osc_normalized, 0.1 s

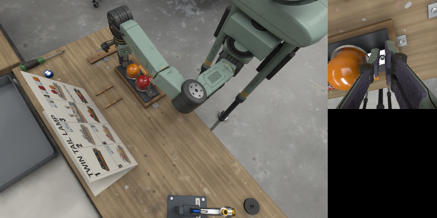R 572 -334 932, 0 0 -100, -36 -93 0, 8. Camera 917 151 1714, -37 -23 -90, -71 69 11

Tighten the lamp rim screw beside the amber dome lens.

[-0.006, -0.004, 0.000, 0.002, -0.002, -0.355, 1.00]
